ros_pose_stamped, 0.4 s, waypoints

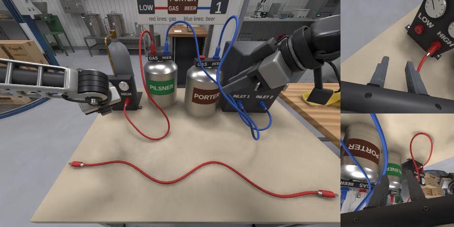R 419 -157 288, 51 44 -74, -77 62 -16, 32. L 493 261 144, 53 37 -76, 58 -81 1, 32. Base. Head 1 42. Camera 124 1 449, 75 1 -67, 1 -100 0
right_pose: {position: {x: 0.4194, y: -0.1572, z: 0.2876}, orientation: {x: -0.427, y: 0.829, z: 0.083, w: 0.352}}
right_gripper: {position: 0.0325}
left_pose: {position: {x: 0.4931, y: 0.2610, z: 0.1443}, orientation: {x: -0.893, y: -0.289, z: -0.331, w: 0.102}}
left_gripper: {position: 0.0323}
base: {forward: 0.0000, left: 0.0000, turn_left: 0.000}
head: {pan: 0.011, tilt: 0.729}

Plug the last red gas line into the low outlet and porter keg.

right_pose: {position: {x: 0.3626, y: -0.2735, z: 0.2260}, orientation: {x: -0.528, y: 0.813, z: 0.037, w: 0.241}}
left_pose: {position: {x: 0.4388, y: 0.2762, z: 0.1303}, orientation: {x: -0.852, y: -0.419, z: -0.288, w: 0.125}}
base: {forward: 0.0001, left: 0.0000, turn_left: 0.000}
head: {pan: 0.009, tilt: 0.728}
